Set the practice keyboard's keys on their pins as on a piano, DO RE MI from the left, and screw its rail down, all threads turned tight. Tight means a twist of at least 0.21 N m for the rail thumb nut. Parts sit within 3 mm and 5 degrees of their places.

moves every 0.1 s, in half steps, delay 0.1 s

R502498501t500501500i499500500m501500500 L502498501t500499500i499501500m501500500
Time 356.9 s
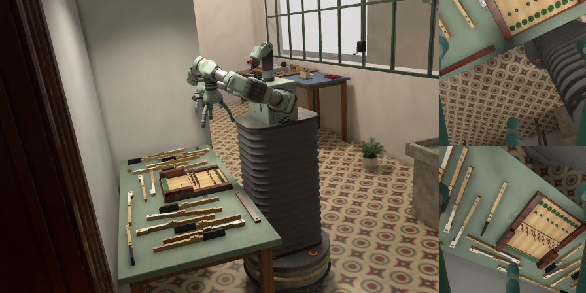C518 R472610761500600500530500405142t500418647i571541647m429541647e458575825 L486608670500600500469500595142t500582647i571459647m429459647e531568620

R498504509500492500500t500509500i492496500m508496500 Lt500491500i492505500m508505500
R492514522500482500500t500512500i490494500m510494500 Lt500488500i490506500m510506500
R486526535500460500500t500511500i491494500m509494500 Lt500489500i490505500m510506500
R484532544500436500500t500508499i491495499m509495499 Lt500492500i491505500m509505500
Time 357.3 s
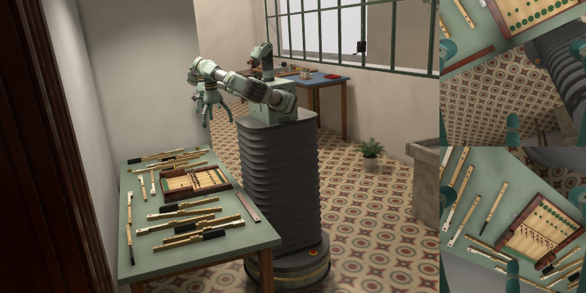C518 R471611763500600500535500407128t500428647i562536647m438536647e458575827 L486608670500600500469500595128t500572647i562464647m438464647e531568620

R481534547500416500500t500506500i491495500m509495500 Lt500494500i490505500m510506500
R482532545500406500500t500505500i491495500m509495500 Lt500495500i490506500m510506500
R481532544500404500500t500506500i490494500m510494500 Lt500495500i491506500m510505500
R482530543500404500500t500507500i490494500m510494500 Lt500493500i490506500m510506500
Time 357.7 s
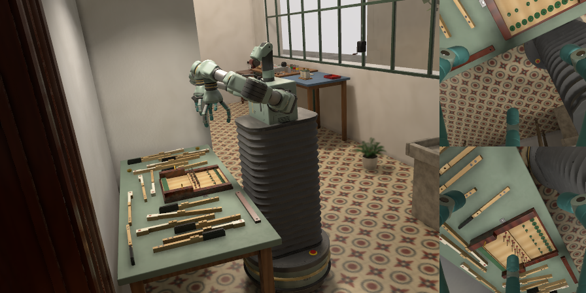C518 R468617770501600500573500431107t500436647i552530647m448530647e461578836 L485608670500600500469500595106t500564647i551470647m449470647e531568620

R481532544499404502500t500508500i490494500m510494500 Lt500492500i490506500m510506500
R481530544499402502500t500508500i490494500m510494500 Lt500492500i490506500m510506500
R481532544499402502500t500508500i490494500m510494500 Lt500492500i490506500m510506500
R482530543502402501500t500508500i490494500m510494500 Lt500491500i489506500m510506500
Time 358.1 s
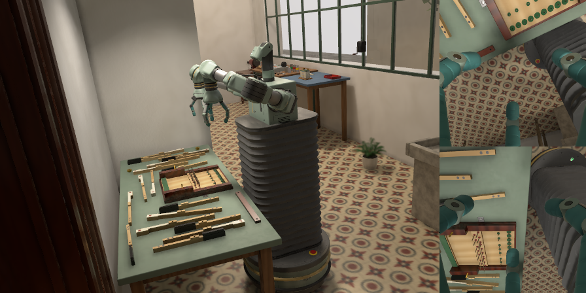C518 R464622777500600500598499479082t500445647i540523647m460523647e465580844 L485608670500600500469500595082t500555647i540477647m460477647e531568620

R482532543502404501500t500508500i489494500m511494500 Lt500491500i489506500m511506500
R482532543502404501500t500511500i489494500m511494500 Lt500489500i489506500m511506500
R482532543500404500500t500512500i489494500m511494500 Lt500488500i489506500m511506500
R481532544500402500500t500512500i495497500m505497500 Lt500488500i495503500m505503500
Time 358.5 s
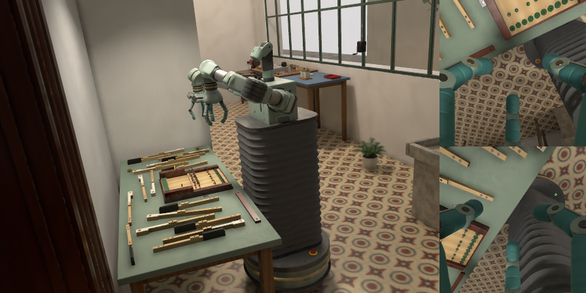C518 R461628784500600500595500532056t500457647i528516647m472516647e470582851 L485608670500600500469500595056t500543647i528484647m472484647e531568620

R481530544500402500500t500512500i495497500m505497500 Lt500487500i495503500m505503500
R481530544500402500500t500513500i496498500m504498500 Lt500487500
R482530543499404502500t500503499i494496498m506496498 Lt500496498i492504497m508504497
R482532543500408500500t500512496i482489492m518489492 Lt500488495i482510492m518510492
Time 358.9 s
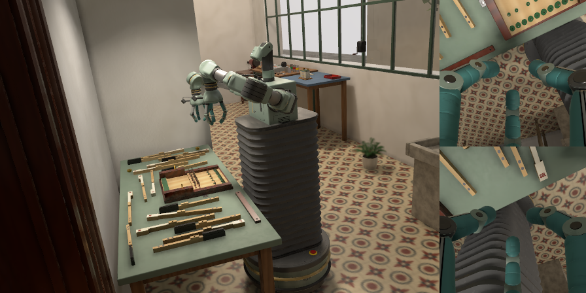C518 R457633791500600500564500577036t500472647i522513647m478513647e474584858 L485608670500600500469500595036t500527647i522487647m478487647e531568620

R482530543500424500500t500503499i496498499m504498499 Lt500496498i496503498m504503498
R483528538500446500500t500511497i490494496m510494496 Lt500489497i492505496m508505496
R488520529500468500500t500499502i509505504m491505504 Lt500503503i510495504m490495504
R494512516t500498502i508505503 Lt500503503
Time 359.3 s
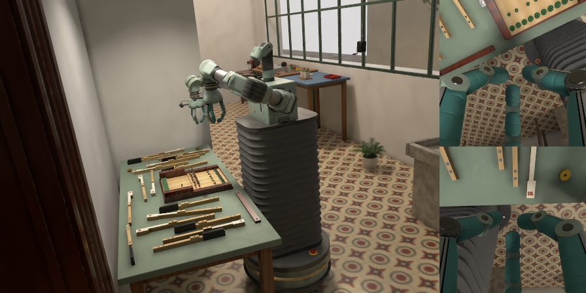C518 R454639798500600500528500596015t500480644i512507643m489507643e479587863 L485608670500600500469500595015t500519644i512493642m488493642e531568620

hold
hold
Rm498501500
hold
hold
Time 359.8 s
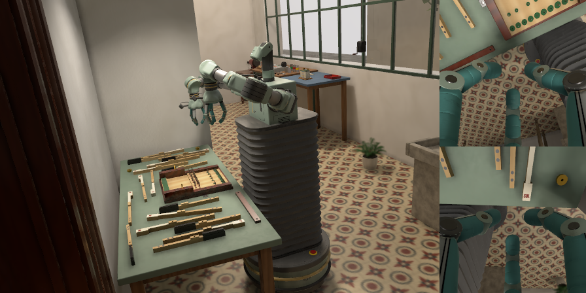C518 R453640799501600500524500597031t500476647i520512647m479512646e480588864 L485608670500600500469500595031t500524647i521488646m479488646e531568620

hold
R504494498 L506496500
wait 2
L506496500
hold
R503496500
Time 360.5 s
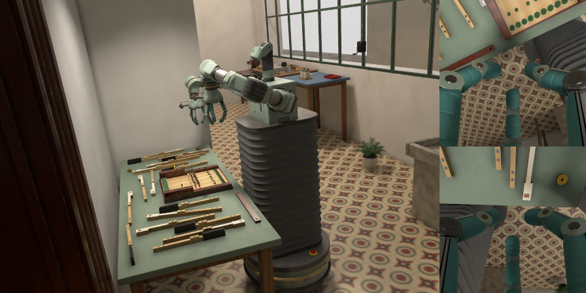C518 R453640799500600500524500597032t500476647i520512647m479512646e480587864 L486608670500600500469500595032t500524647i521488646m479488646e531568620

L503498500
B500500499
B500502494
B499505486
B498510475
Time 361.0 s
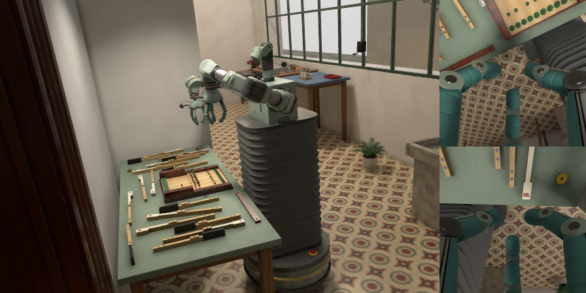C518 R454639800501600500525500597032t500476647i520512647m479512646e480587864 L485608671500600500470500595032t500524647i521488646m479488646e531568620

B498513465
B498517455
B498520447
B497523439
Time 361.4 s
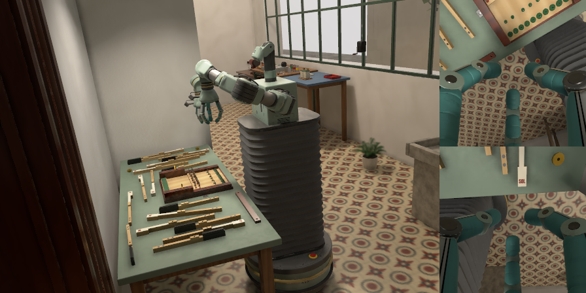C518 R463639807500600500535500594032t500476647i520512647m479512646e494587867 L480608674500600500480500598032t500524647i521488646m479488646e521568619

B497526432
B497528426
B497530421
B497531417
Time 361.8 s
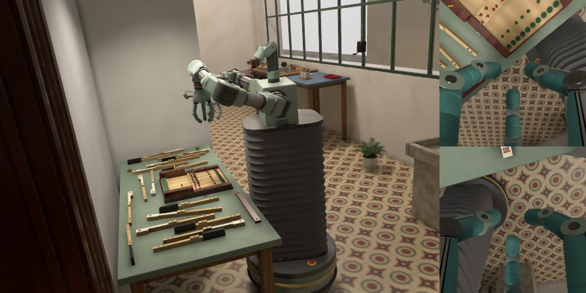C518 R480639816500600500553500585032t500476647i520512647m479512646e521587869 L471608683500600500500500600032t500524647i521488646m479488646e502568621

B497532415
B497532414
B497532414
B497532415
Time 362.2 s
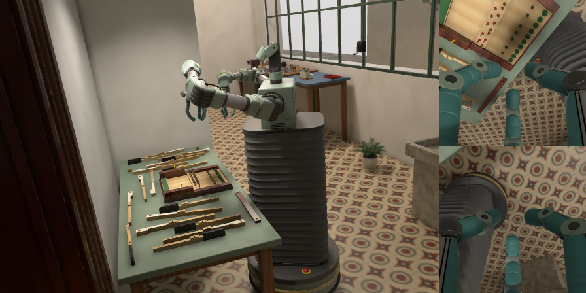C518 R503639822500600500572500570032t500476647i520512647m479512646e556587865 L463608696500600500524500597032t500524647i521488646m479488646e478568628

B497531418
B497530422
B498528426
B498526432
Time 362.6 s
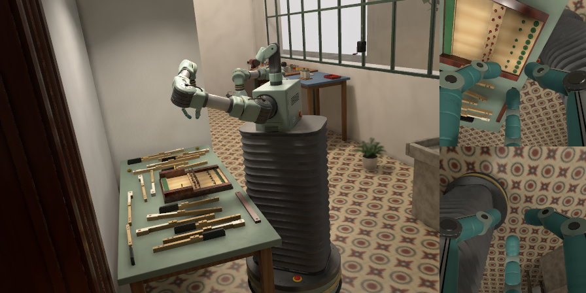C518 R526639823500600500586500551032t500476647i520512647m479512646e588587852 L458608709500600500546500589032t500524647i521488646m479488646e456568640

R501498498 B498522440
B497519448
B498516457
B498513466
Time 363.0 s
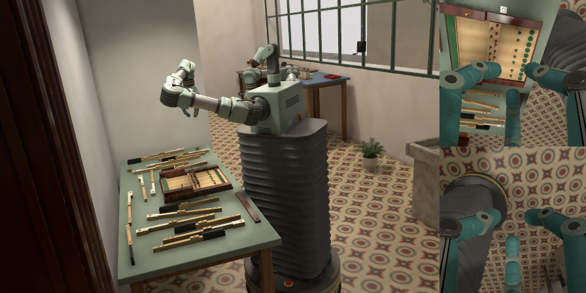C518 R543639821500600500593500536032t500476647i520512647m479512646e609587838 L456608719500600500560500580032t500524647i521488646m479488646e443568652

B499509476
B499505487
hold
hold
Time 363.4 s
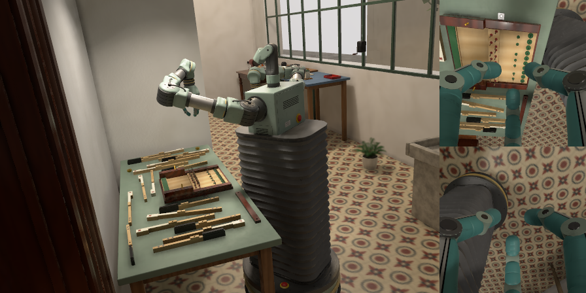C518 R548639819500600500595500531032t500476647i520512647m479512646e617587831 L456608723500600500565500576032t500524647i521488646m479488646e437568658

hold
hold
R501498496502500501500
hold
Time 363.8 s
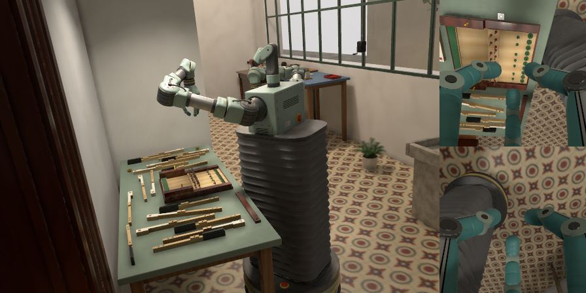C518 R549639819500600500595500531032t500476647i520512647m479512646e617587831 L456608723500600500564500576032t500524647i521488646m479488646e437568658

hold
hold
L485512490
L467528480500504500500
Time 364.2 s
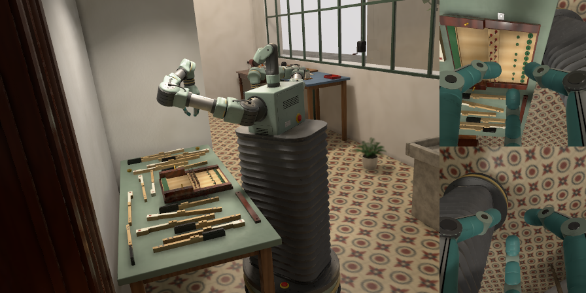C518 R548640819500600500595500531032t500476647i520512647m479512646e617588831 L456608723500600500564500576032t500524647i521488646m479488646e437568658

L440552465500510500500
L421570454500518500500
L409580446500524500500
L404586443500528500500
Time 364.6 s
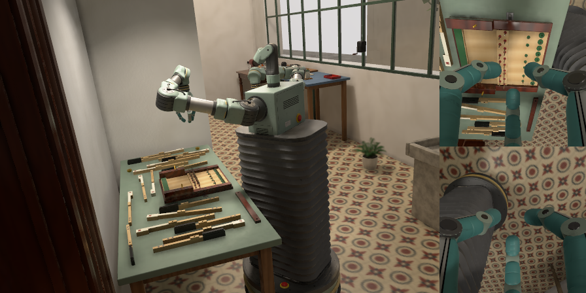C518 R548640819500600500595500531032t500476647i520512647m479512646e618588831 L446616718500600500569500572032t500524647i521488646m479488646e436572652

L403586444502530501500
L405586445502530501500
L405584445502530501500
L405584445499528502500
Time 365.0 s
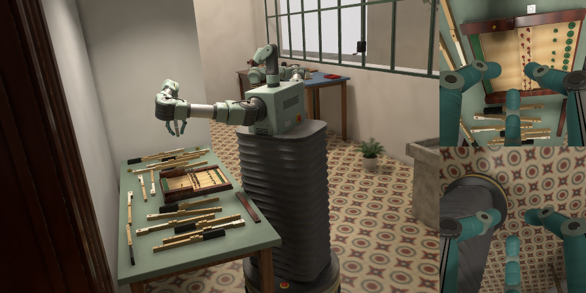C518 R548640819500600500595500531032t500476647i520512647m479512646e618588831 L430631709501600500580499560032t500524647i521488646m479488646e436581641

L403586444499530502500
L405586445499530502500
L403586447502530501500
L405586448502530501500
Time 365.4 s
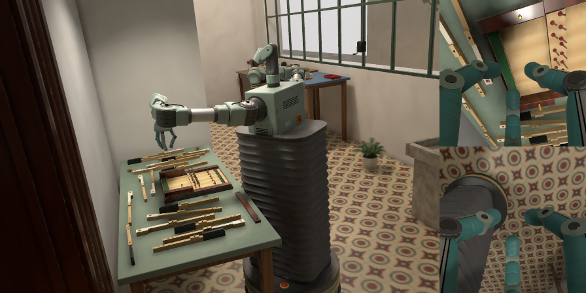C518 R548640819500600500595500531032t500476647i520512647m479512646e618588831 L412647700501600500590500544032t500524647i521488646m479488646e436589633

L408590448502530501500
L414596450500530503500
L427604456499526502500
L442604466499522502500
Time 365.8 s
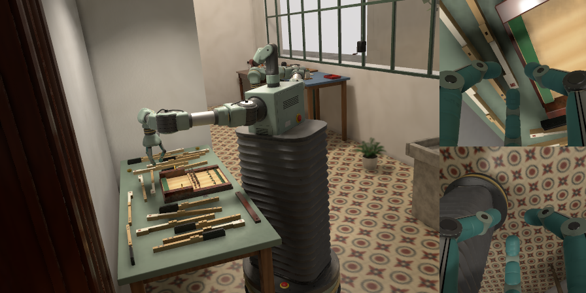C518 R548639819500600500595500531032t500476647i520512647m479512646e618588831 L399660692500600500595499530032t500524647i521488646m479488646e436594632

L466590479
L483566489502508501500
L495538496
L501514498502502501500
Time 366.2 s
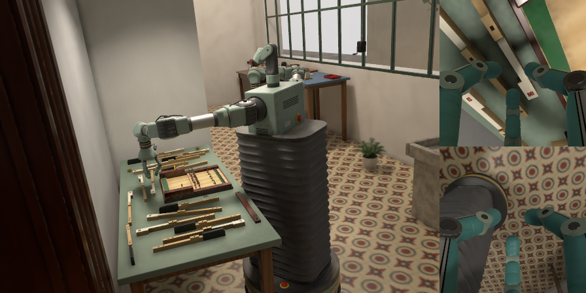C518 R548640819500600500595500531032t500476647i520512647m479512646e618588831 L393675689500600500597500523032t500524647i521488646m479488646e435601634

L501502498
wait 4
L503496500
L504496501
hold
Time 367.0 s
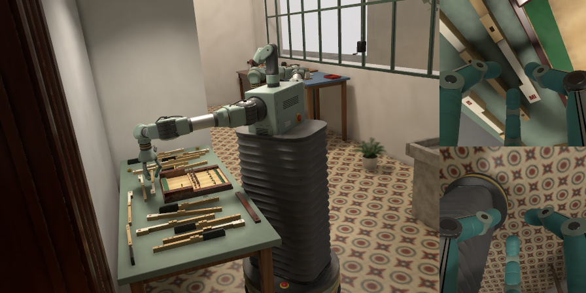C518 R548640819500600500595500531032t500476647i520512647m479512646e618588831 L393676689500600500598500522032t500524647i521488646m479488646e435602634

hold
L502496501
hold
hold
hold
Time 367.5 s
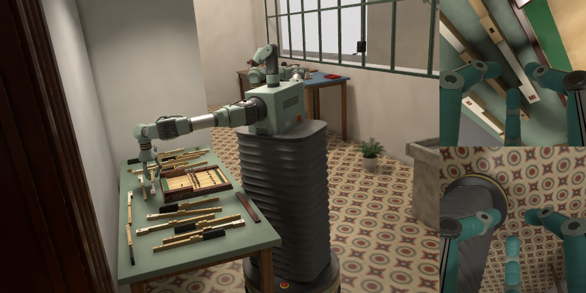C518 R548640819500600500595500531032t500476647i520512647m479512646e618588831 L393676689500600500598500522032t500524647i521488646m479488646e435602634

L499506502
L496518505
L495534509
L495548509
L496554507500502500500
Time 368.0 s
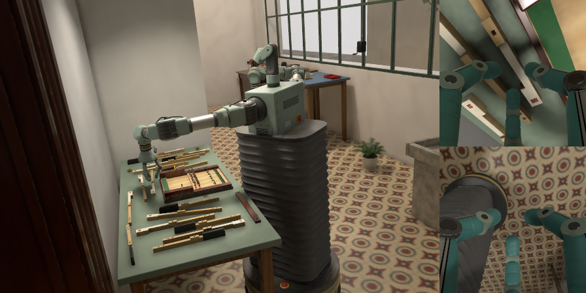C518 R548639819500600500595500531032t500476647i520512647m479512646e618588831 L392679690500600500598500522032t500524647i521488646m479488646e435603636

L497556503
L500544500
L503532500
L503516500
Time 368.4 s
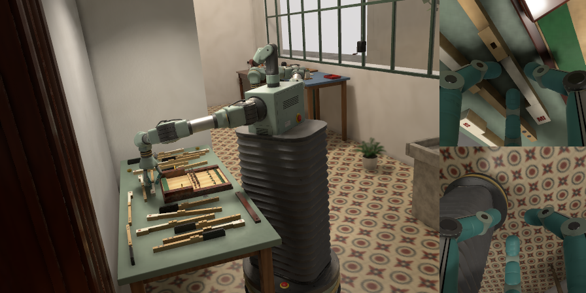C518 R548640819500600500595500531032t500476647i520512647m479512646e618588831 L391689691500600500598500521032t500524647i521488646m479488646e434608639

hold
hold
Lt500495499i497501500m503501500
Lt500489499i490505500m510505500
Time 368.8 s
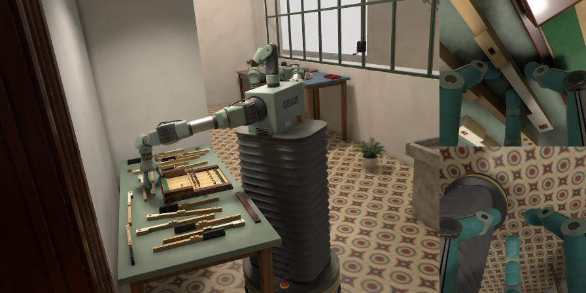C518 R548639819500600500595500531032t500476647i520512647m479512646e618588831 L391690691500600500598500521032t500524647i521488646m479488646e434609639

Lt500493498i492504497m508504497
Lt500499500i498501500m502501500
Lm504503500
Lm502502501
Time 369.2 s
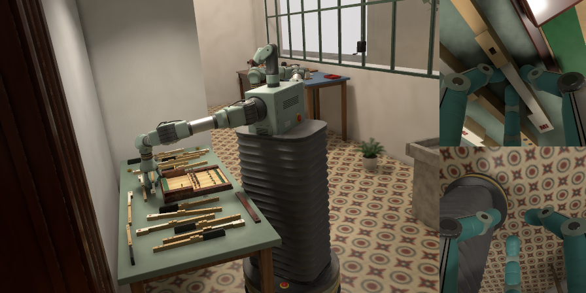C518 R548640819500600500595500531032t500476647i520512647m479512646e618588831 L391690691500600500598500521018t500518646i514491645m486491645e434609639

Lt500493497i492505496m508505496
Lt500482491i478513486m519512486
Lt500473483i469518475m528518475
Lt500473483i474517477m525517476
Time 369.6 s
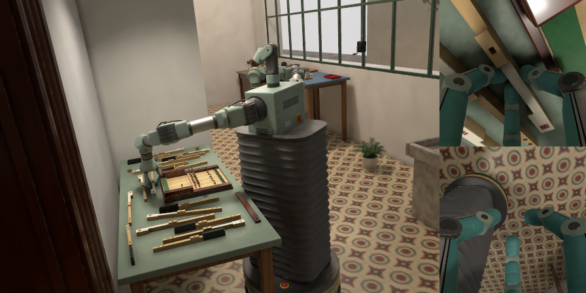C518 R548640819500600500595500531032t500476647i520512647m479512646e618588831 L391690691500600500598500521011t500517646i509492643m492493644e434609639

L501494498i477517480m523517479
L501478498
L501458498
L503442500
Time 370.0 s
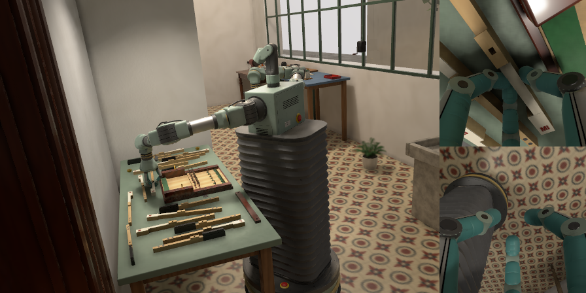C518 R548640819500600500595500531032t500476647i520512647m479512646e618588831 L391689691500600500598500521006t500516645i505493642m494493642e434608639

L503440500
L503454500
hold
hold
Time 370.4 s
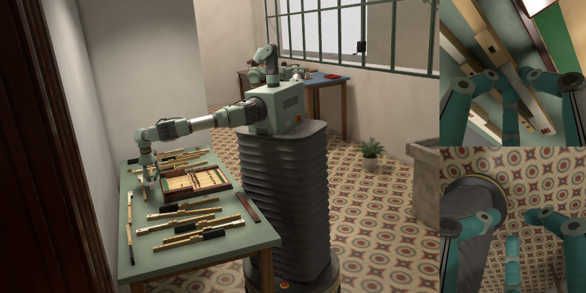C518 R548639819500600500595500531032t500476647i520512647m479512646e618588831 L391681691500600500598500521006t500516645i505493642m494493642e434605637

hold
hold
L503474500500498500500
L506448500502494501500
L519418506502474501500
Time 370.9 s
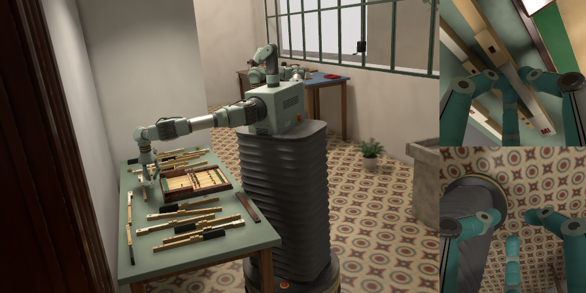C518 R548640819500600500595500531032t500476647i520512647m479512646e618588831 L391680691500600500598500521006t500516645i505493642m494493642e434604637

L538404511504454501500
L567418523504434501500
L591444532506426500500
L607472538506422500500
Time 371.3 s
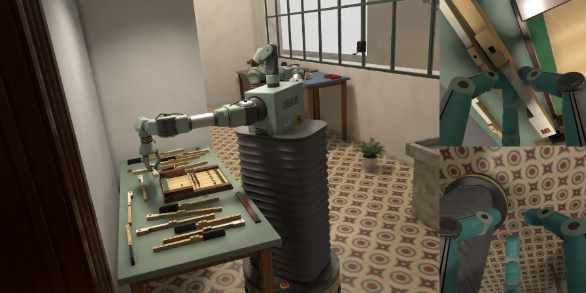C518 R548639819500600500595500531032t500476647i520512647m479512646e618588831 L396667693499600502591500541006t500516645i505493642m494493642e435598633

L614486542504420501500
L616494543504420501500
L616496543506420502500
L616498543506420502500
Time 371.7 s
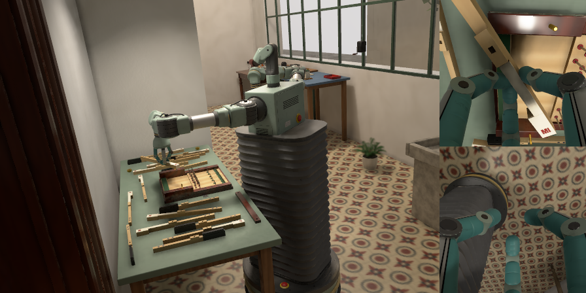C518 R548640819500600500595500531032t500476647i520512647m479512646e617588831 L413663700498600503565499576006t500516645i505493642m494493642e436599631

L617498541505418504500
L617498541505418504500
L617498541503418503500
L617502544503420503500
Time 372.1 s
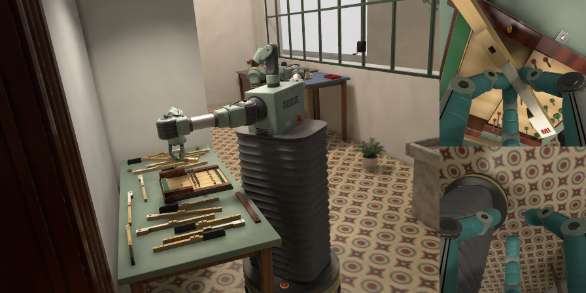C518 R548640819500600500595500531032t500476647i520512647m479512646e617588831 L432663707494600504526498597006t500516645i505493642m494493642e435601634

L616510543502424504500
L595534536502442504500
L570556525500462503500
L539560512
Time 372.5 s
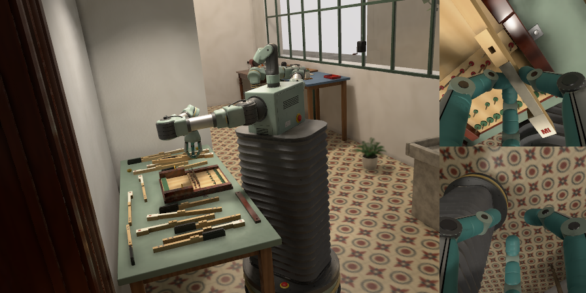C518 R548640819500600500595500531032t500476647i520512647m479512646e617588831 L450665714490599502485497599006t500516645i505493642m494493642e432605647

L519550503
L507530498
L503514497
hold
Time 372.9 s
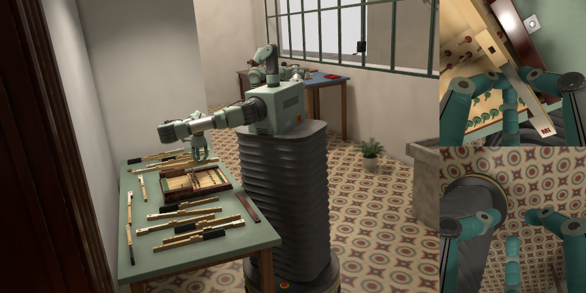C518 R548640819500600500595500531032t500476647i520512647m479512646e617588831 L455674716490599501477497597006t500516645i505493642m494493642e432612652

hold
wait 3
L498498499
hold
hold
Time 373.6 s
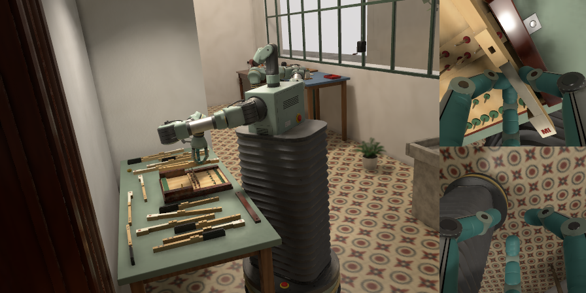C518 R548640819500600500595500531032t500476647i520512647m479512646e618588831 L455675716490599501477497597006t500516645i505493642m494493642e432612651

L500498497
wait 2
L501498496
L500498494502500501500
L500502494
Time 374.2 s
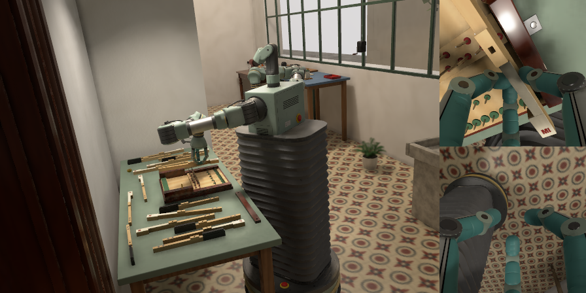C518 R548640819500600500595500531032t500476647i520512647m479512646e617588831 L455675716490599501477497597006t500516645i505493642m494493642e432612651

L500504497
L500508497
L501510498
L501512498
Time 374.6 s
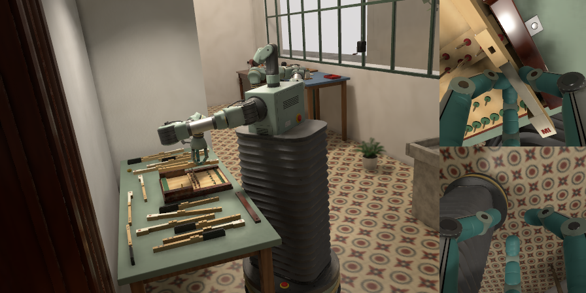C518 R548640819500600500595500531032t500476647i520512647m479512646e617588831 L454676715489599501477496597006t500516645i505493642m494493642e432613650

L501512498
L501512498
L501514498
L500514497
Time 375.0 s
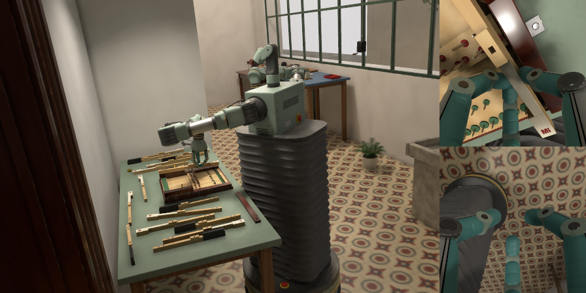C518 R548640819500600500595500531032t500476647i520512647m479512646e617588831 L454679715489599501477496597006t500516645i505493642m494493642e433614650

L500514497501500498500
L500512497501500496500
L501512498
L501512498501500496500
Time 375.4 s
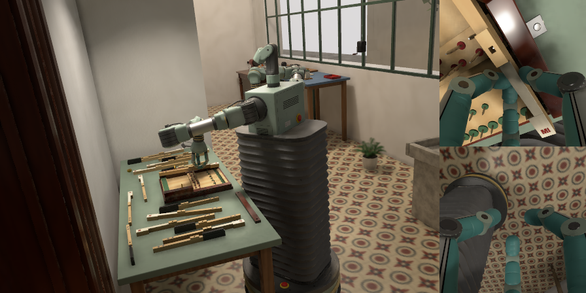C518 R548640819500600500595500531032t500476647i520512647m479512646e617588831 L454681715491600502477496597006t500516645i505493642m494493642e433616650

L501512498
hold
hold
hold
